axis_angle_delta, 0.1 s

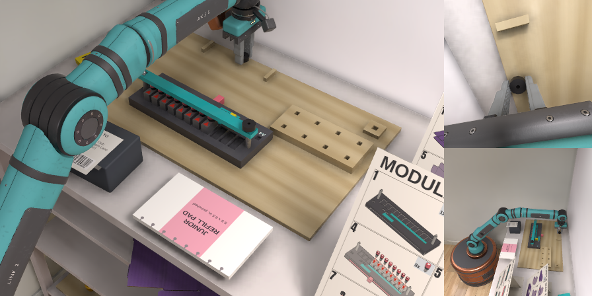R 1036 -57 847, 0 0 -100, -100 8 0, 26. Camera -61 -721 1820, 59 39 -71, 55 -84 -1

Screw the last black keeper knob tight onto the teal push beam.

position: 0.0 0.0 0.5; gripper: 1.9
